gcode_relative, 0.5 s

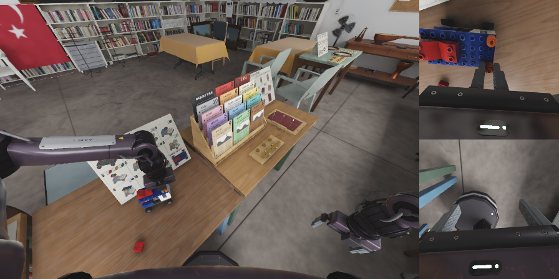R 236 -451 104, -1 0 -100, -63 -77 0, 110. L 409 195 118, 0 0 -100, 38 -93 0, 14. Base. Head 0 46. Camera 135 -2 716, 70 0 -72, 0 -100 0

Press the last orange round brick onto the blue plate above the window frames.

T2 G91 G1 X0.2 Y0.0 Z-1.4 A0.0 B0.0 C0.0 S0.4
